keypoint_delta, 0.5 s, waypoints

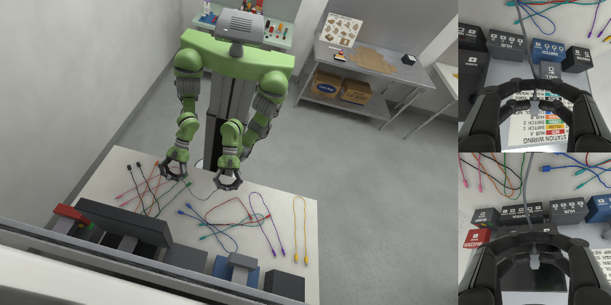R -139 832 430, -23 72 -65, 94 0 -34, 0, tips 18 -6 129, 18 4 129, -18 13 130, -18 -14 130. L 99 798 376, 0 63 -78, 100 0 0, 0, tips 19 7 130, 18 -4 129, -18 -13 130, -18 14 130. Base. Camera 1124, 11 81 58, 99 -14 0

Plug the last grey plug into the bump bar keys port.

R503476497491482485490482485t500520483i500469470m500467472r500534471 L490499490482505503482504507t499478481i500531470m500532472r500467472 B500500500
